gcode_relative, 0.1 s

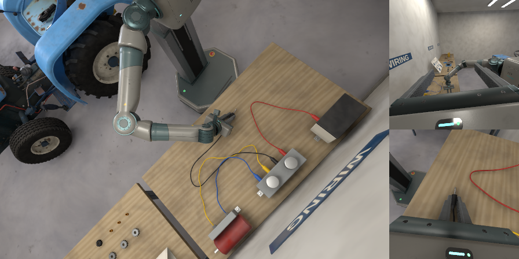R 543 -287 18, -2 63 -78, 100 4 0, 16. L 545 87 572, -18 -98 -7, -98 17 10, 128. Base. Camera 837 -506 1181, -33 4 -94, 77 59 -24

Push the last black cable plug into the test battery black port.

T1 G91 G1 X-0.1 Y-0.1 Z2.1 A0.0 B0.0 C0.0 S0.3
